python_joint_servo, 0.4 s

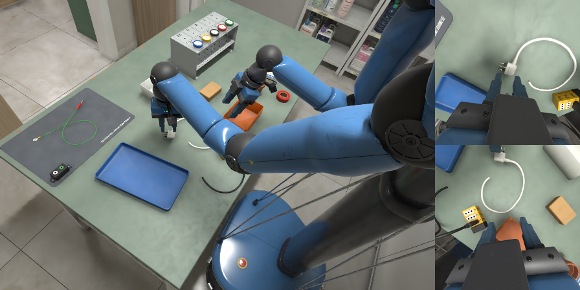R joints -14 -13 126 7 -94 -32, 400 -111 921, 29 19 -94, 73 -68 9, 54. L joints -20 26 70 1 -97 -36, 553 39 862, -3 0 -100, -83 -55 3, 28. Torso joints 735. Base. Camera 219 504 1584, 18 -55 -81, -87 -47 13
right.servo_j([-0.240, -0.221, 2.205, 0.116, -1.644, -0.566])
right.gripper.move(0.054)
left.servo_j([-0.351, 0.451, 1.225, 0.013, -1.702, -0.633])
left.gripper.move(0.028)
torso.move(0.735)
base.move(0.000, 0.000, 0.000)

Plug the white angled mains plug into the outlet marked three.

right.servo_j([-0.248, -0.381, 2.308, 0.150, -1.544, -0.717])
left.servo_j([-0.424, 0.501, 1.127, 0.001, -1.630, -0.711])
